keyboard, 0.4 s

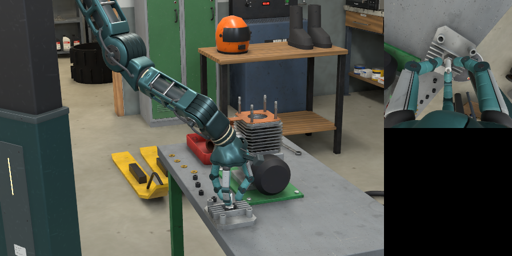R 79 606 1353, 0 100 0, -96 0 -28, 27, tips 0 -22 153, 19 11 152, -19 11 153. Base. Camera 664, -1 30 95, 100 3 0

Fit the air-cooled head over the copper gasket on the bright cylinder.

> x11 thumb 0 8 0 index -4 -2 0 middle 5 -3 0
